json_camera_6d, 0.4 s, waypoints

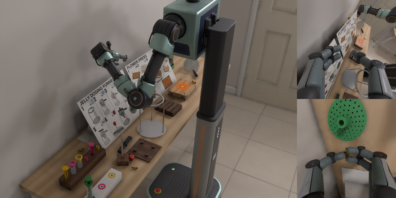R 125 -248 2510, -20 77 61, 83 47 -31, 3, tips 0 -12 129, 12 9 131, -12 7 130. L -156 -211 1821, 34 9 93, 93 -18 -32, 25, tips 0 22 145, 12 -20 146, -12 -21 146. Base. Camera 1229, 1 -83 -56
{"right": {"position": [0.125, -0.248, 2.510], "rotation": [0.524, -0.442, 0.728, 0.827, 0.468, -0.311], "gripper": 0.003, "thumb": [0.000, -0.012, 0.129], "index": [0.012, 0.009, 0.131], "middle": [-0.012, 0.007, 0.130]}, "left": {"position": [-0.156, -0.211, 1.821], "rotation": [-0.141, -0.979, 0.146, 0.928, -0.182, -0.324], "gripper": 0.025, "thumb": [0.000, 0.022, 0.145], "index": [0.012, -0.020, 0.146], "middle": [-0.012, -0.021, 0.146]}, "base": [0.000, 0.000, 0.000]}

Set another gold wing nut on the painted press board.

{"right": {"position": [0.206, -0.230, 2.431], "rotation": [0.126, -0.479, 0.869, 0.967, 0.253, 0.000], "gripper": 0.001, "thumb": [0.000, -0.006, 0.127], "index": [0.012, 0.005, 0.129], "middle": [-0.012, 0.006, 0.129]}, "left": {"position": [-0.155, -0.211, 1.821], "rotation": [-0.146, -0.978, 0.146, 0.926, -0.187, -0.327], "gripper": 0.026, "thumb": [0.000, 0.022, 0.145], "index": [0.012, -0.021, 0.146], "middle": [-0.012, -0.021, 0.146]}, "base": [0.000, 0.000, 0.000]}
